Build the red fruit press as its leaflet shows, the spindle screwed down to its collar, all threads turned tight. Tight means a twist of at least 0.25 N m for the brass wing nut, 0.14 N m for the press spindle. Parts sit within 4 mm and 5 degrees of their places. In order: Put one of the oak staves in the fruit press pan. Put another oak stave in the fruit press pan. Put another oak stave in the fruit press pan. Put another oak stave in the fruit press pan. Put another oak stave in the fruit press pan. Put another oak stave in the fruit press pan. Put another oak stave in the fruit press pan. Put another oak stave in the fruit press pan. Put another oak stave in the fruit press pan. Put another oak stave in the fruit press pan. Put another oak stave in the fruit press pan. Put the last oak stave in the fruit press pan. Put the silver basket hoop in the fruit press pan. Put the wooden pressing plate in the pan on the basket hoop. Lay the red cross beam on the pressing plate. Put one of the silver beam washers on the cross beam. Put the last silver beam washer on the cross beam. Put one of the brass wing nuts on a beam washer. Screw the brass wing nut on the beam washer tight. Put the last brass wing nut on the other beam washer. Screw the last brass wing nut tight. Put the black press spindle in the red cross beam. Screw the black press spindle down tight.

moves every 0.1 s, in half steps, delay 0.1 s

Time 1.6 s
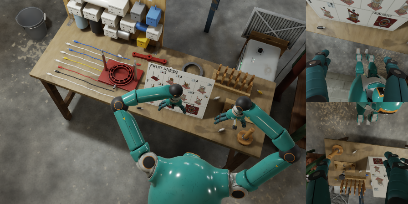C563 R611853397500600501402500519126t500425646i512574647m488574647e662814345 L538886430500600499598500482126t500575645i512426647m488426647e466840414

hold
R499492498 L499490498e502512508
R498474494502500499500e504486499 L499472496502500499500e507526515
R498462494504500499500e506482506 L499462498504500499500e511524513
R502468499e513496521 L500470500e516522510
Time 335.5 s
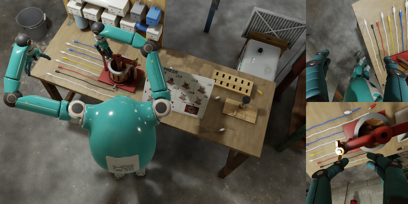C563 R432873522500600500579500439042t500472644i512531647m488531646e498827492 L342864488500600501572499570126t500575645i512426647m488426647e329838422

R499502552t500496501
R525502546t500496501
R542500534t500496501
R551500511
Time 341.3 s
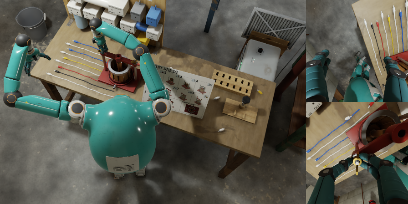C563 R431877531500600500560500420014t500482646i512513646m488514647e492831491 L342864488500600501572499570126t500575645i512426647m488426647e329838422

R500500500t500516493i500488496m500490495
R500500498500504500500t500517492i500490496m500487494
R500500498500524500500t500519491i500488495m500485493
R500500498500548500500t500521490i500487495m500484493
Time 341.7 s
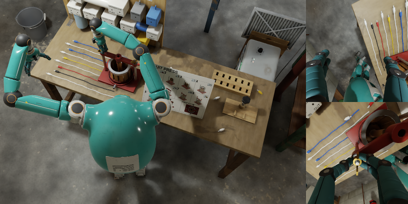C563 R431877531500600500554500416011t500484645i512510645m488514646e492831491 L342864488500600501572499570126t500575645i512426647m488426647e329838422

R500500498500572500500t500523489i500485494m500482492
R500500498500592500500t500526486i500483492m500479490
R498500500502602500500t500528485i500482492m500477489
R496500500502602500500i500484492m500476488
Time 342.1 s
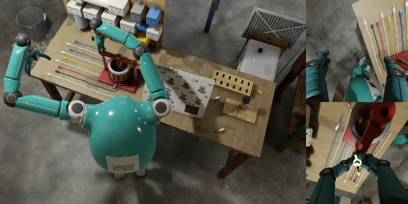C563 R431877531500600500493500400009t500485645i512507645m488515647e493830491 L342864488500600501572500570126t500575645i512426647m488426647e329838422

R496500500502602500500i500485493
R496500500500602500500
R496500502500602500500
R496500502502604500500e491484491
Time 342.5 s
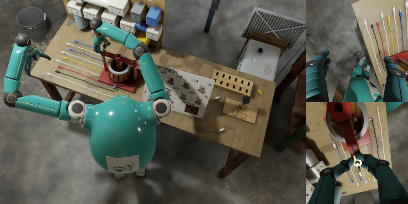C563 R431877530500600499426499433008t500486645i512505644m488515647e492828490 L342864488500600501572499570126t500575645i512426647m488426647e329838422

R496500504502604498500i500488494m500474487
R495500507502600498500
R495500509502584500500i500493496m500472486
R497500510502564500500i500499500m500470485
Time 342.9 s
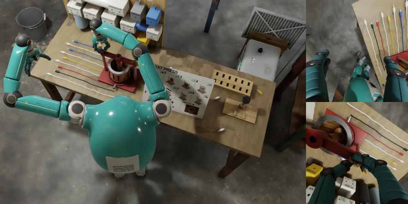C563 R431877529500600499400500496004t500486644i512498641m488516647e491825488 L342863487500600501572499570126t500575645i512426647m488426647e329837422

R499500512502538500500i500502501
hold
Rt500525486m500471486
hold
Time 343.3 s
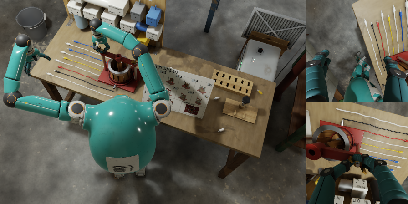C563 R430877529500600499401500511004t500486644i512498641m488516647e491825488 L342864488500600501572499570126t500575645i512426647m488426647e329837422

Rt500520490m500478490
Rt500507497i500501500m500492497
Rt500499500m500501500
Rt500498500i500502500m500502500
Rt500497500i500504501m500503500
Rt500497500i500506501m500504500
R501500512t500487500i500526504m500512499
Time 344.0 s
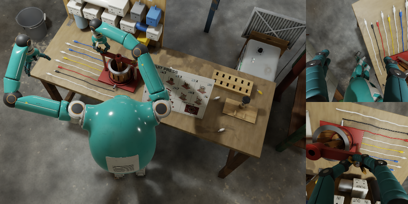C563 R430877529500600499401500512009t500483645i512498640m488520647e491825487 L342864488500600501572499570126t500575645i512426647m488426647e329837422

Rt500483500i500531505m500513499
Rt500489500i500535506m500507499
Rt500497500i500535503m500501500
R500498502t500498500i500516501m500502500
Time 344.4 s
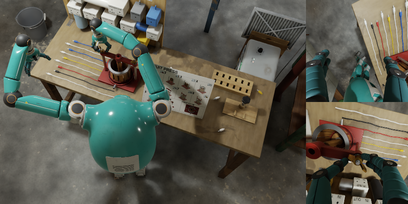C563 R430877531500600500401500513043t500468645i512527645m488530646e491825488 L342864488500600501572499570126t500575645i512426647m488426647e329838422

R500476498t500489501i500511501m500511501
R502456498t500485500i500507501m500515500
R514450501500494500500m500513500
R534452503500488500500t500493500
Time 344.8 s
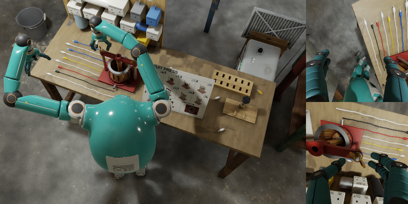C563 R431872531500600500401500513062t500461646i512542646m488538647e490824486 L342863488500600501572499570126t500575645i512426647m488426647e329837422

R569466505500482500500i500501500
R599482504500476500500
R611494505500474500500
R611498503498472500500
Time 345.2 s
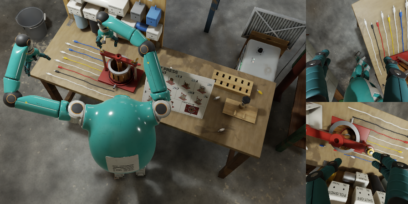C563 R444865531500600500400500500074t500454646i512545647m488545647e504817488 L341864488500600501572499570126t500575645i512426647m488426647e329837422

R609502503498472500500
R609504503500474500500
R609506503500474500500
R609508501498474500500
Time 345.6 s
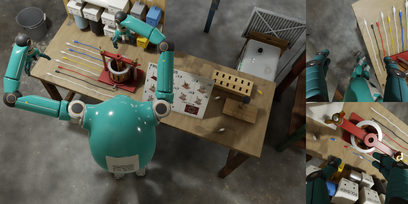C563 R469865532500600501402500479074t500454646i512545647m488545647e529815488 L341864488500600501572499570126t500575645i512426647m488426647e329837422

R609510501498474498500e586506479
R607510501500474498500
R606508499500472500500
R608510497500472500500
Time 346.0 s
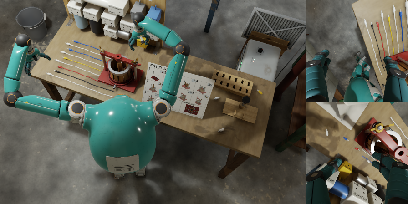C563 R496867533500600500409500457074t500454646i512545647m488545647e554817483 L341864488500600501572499570126t500575645i512426647m488426647e329838422

R608514497498474500500
R606514495498474500500
R606516493500474498500
R607518489500472498500e562518456
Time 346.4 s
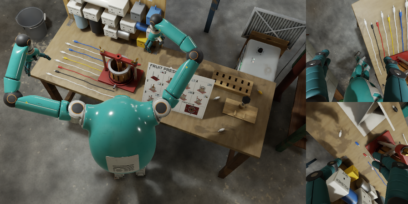C563 R520870532499600500420499440074t500454646i512545647m488545647e570823475 L342864488500600501572499570126t500575645i512426647m488426647e329838422

R605520487500472500500
R605520485500472500500
R605522481500474500500
R604522479500474500500
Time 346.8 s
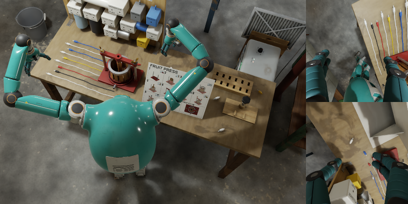C563 R543875529500600500434500424074t500454646i512545647m488545647e583828464 L342864488500600501572499570126t500575645i512426647m488426647e329838422

R602522476500472500500
R602522474500472500500
R602522472500472498500
R603520469500474498500
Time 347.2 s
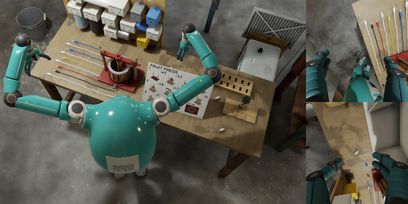C563 R566880523499600500452500413074t500454646i512545647m488545647e592834453 L342864488500600501572499570126t500575645i512426647m488426647e329838422

R601518470500474500500
R601516468500472500500
R603514465500472500500
R601512464500472500500
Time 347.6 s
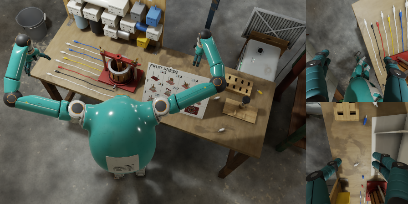C563 R589884516500600500471500404074t500454646i512545647m488545647e598839442 L342864488500600501572499570126t500575645i512426647m488426647e329838422

R599512462502472498500
R600510460502474498500
R598510456500474500500
R596510452500472500500
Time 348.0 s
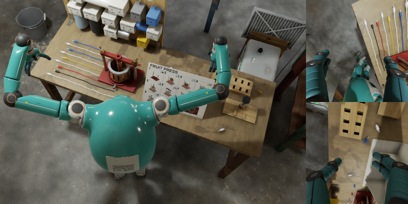C563 R611886507500600500490500400074t500454646i512545647m488545647e600841434 L342864488500600501572499570126t500575645i512426647m488426647e329838422

R595510446500472498500e507514469
R593510442500474498500
R586510439500480500500
R584512431500486498500
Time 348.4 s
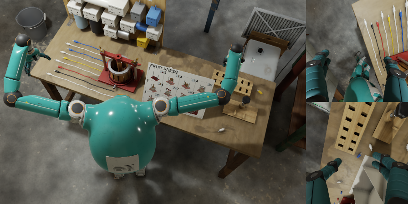C563 R630888496500600500508500400074t500454646i512545647m488545647e601843429 L342864488500600501572499570126t500575645i512426647m488426647e329838422

R581512426
R575512422
R570516421500500500500e503516474
R566520417
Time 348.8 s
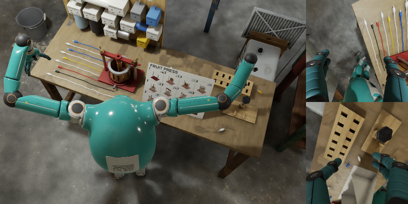C563 R647891480500600500514500401074t500454646i512545647m488545647e601845422 L342864488500600501572499570126t500575645i512426647m488426647e329838422

R558528420
R551534427
R531538453
R516536476
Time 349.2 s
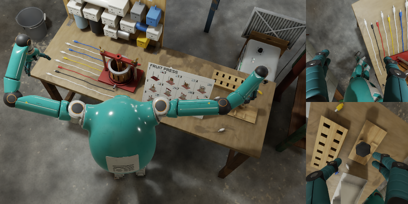C563 R660897462499600500514500401074t500454646i512545647m488545647e602847417 L342864488500600501572499570126t500575645i512426647m488426647e329838422

R505522491
hold
hold
R500500500
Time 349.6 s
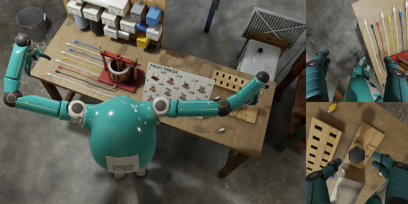C563 R662902459500600500515500401074t500454646i512545647m488545647e602848416 L342864488500600501572499570126t500575645i512426647m488426647e329838422

hold
hold
hold
R500502502
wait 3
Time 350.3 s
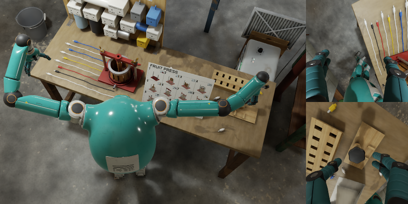C563 R662902459500600500514500401074t500454646i512545647m488545647e602848416 L342864488500600501572499570126t500575645i512426647m488426647e329838422

R496522500
R494544499
R496548496e501518488
R500540498
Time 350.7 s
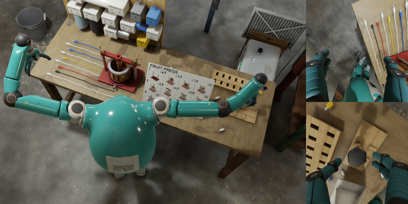C563 R661910459500600499514499401074t500454646i512545647m488545647e602850414 L342864488500600501572499570126t500575645i512426647m488426647e329838422

R500522500
R500506500
hold
R500500500t500504500i500496500m500496500
Rt500505500i500495500m500495500
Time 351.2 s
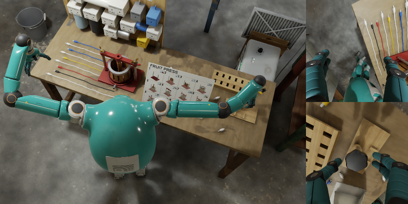C563 R661913459500600500515500401074t500454646i512544647m488544647e602851414 L342864488500600501572499570126t500575645i512426647m488426647e329838422

Ri500495500m500495500
Rt500505500i500495500m500495500
Rt500505500i500495500m500495500
Rt500505500i500495500m500495500
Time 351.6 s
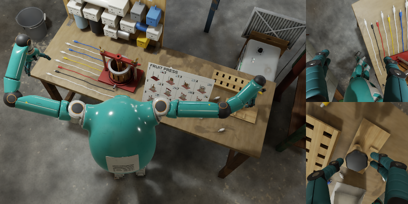C563 R661913459500600500515500401061t500460646i512539647m488538647e602851414 L342864488500600501572499570126t500575645i512426647m488426647e329838422

Rt500505500i500495500m500495500
Rt500505500i500495500m500495500
Rt500505500i500495500m500495500
Rt500505500i500495500m500495500
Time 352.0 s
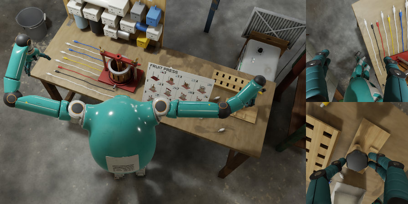C563 R661913459500600500515500401051t500466646i512533647m488533647e602851414 L342864488500600501572499570126t500575645i512426647m488426647e329838422

Rt500502500i500495500m500495500
Ri500499500m500499500
Rt500513497i500491498m500492498
Rt500525492i500483496m500484496
